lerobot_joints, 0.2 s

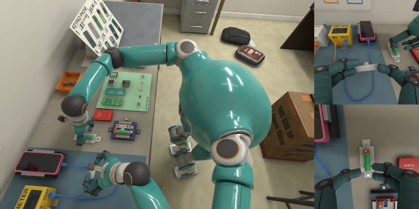R joints 116 36 -64 80 -102 98 -6, 589 -8 56, 16 -3 -99, -28 -96 -1, 21, tips 0 -20 130, 12 19 131, -12 19 131. L joints 90 87 -49 135 -123 61 -32, 547 166 113, 69 -31 -65, -41 -91 1, 39, tips 0 31 131, 12 -22 130, -12 -29 131. Torso joints 337. Base. Camera 362 322 725, -14 -53 -84, -98 21 3
{"right_j1.pos": 115.5, "right_j2.pos": 35.7, "right_j3.pos": -63.8, "right_j4.pos": 80.1, "right_j5.pos": -102.3, "right_j6.pos": 98.4, "right_j7.pos": -6.0, "right_grip.pos": 17, "right_thumb_x.pos": 0.0, "right_thumb_y.pos": -19.8, "right_thumb_z.pos": 129.7, "right_index_x.pos": 11.5, "right_index_y.pos": 18.8, "right_index_z.pos": 130.8, "right_middle_x.pos": -11.5, "right_middle_y.pos": 18.8, "right_middle_z.pos": 130.9, "left_j1.pos": 89.8, "left_j2.pos": 86.5, "left_j3.pos": -49.0, "left_j4.pos": 135.0, "left_j5.pos": -123.1, "left_j6.pos": 60.7, "left_j7.pos": -31.8, "left_grip.pos": 31, "left_thumb_x.pos": 0.0, "left_thumb_y.pos": 30.8, "left_thumb_z.pos": 130.9, "left_index_x.pos": 11.5, "left_index_y.pos": -22.1, "left_index_z.pos": 129.7, "left_middle_x.pos": -11.5, "left_middle_y.pos": -29.2, "left_middle_z.pos": 131.2, "t1.pos": 337.0, "forward.pos": 0.0, "left.pos": 0.0, "turn_left.pos": 0.0}

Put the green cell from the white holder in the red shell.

{"right_j1.pos": 114.5, "right_j2.pos": 34.6, "right_j3.pos": -63.1, "right_j4.pos": 74.4, "right_j5.pos": -99.8, "right_j6.pos": 98.0, "right_j7.pos": -10.4, "right_grip.pos": 17, "right_thumb_x.pos": 0.0, "right_thumb_y.pos": -19.4, "right_thumb_z.pos": 129.8, "right_index_x.pos": 11.5, "right_index_y.pos": 18.1, "right_index_z.pos": 130.8, "right_middle_x.pos": -11.5, "right_middle_y.pos": 18.1, "right_middle_z.pos": 130.9, "left_j1.pos": 89.9, "left_j2.pos": 86.5, "left_j3.pos": -49.0, "left_j4.pos": 135.0, "left_j5.pos": -123.1, "left_j6.pos": 60.7, "left_j7.pos": -31.8, "left_grip.pos": 19, "left_thumb_x.pos": 0.0, "left_thumb_y.pos": 26.4, "left_thumb_z.pos": 129.6, "left_index_x.pos": 11.5, "left_index_y.pos": -21.6, "left_index_z.pos": 129.6, "left_middle_x.pos": -11.5, "left_middle_y.pos": -22.0, "left_middle_z.pos": 129.4, "t1.pos": 337.0, "forward.pos": 0.1, "left.pos": 0.0, "turn_left.pos": 0.0}
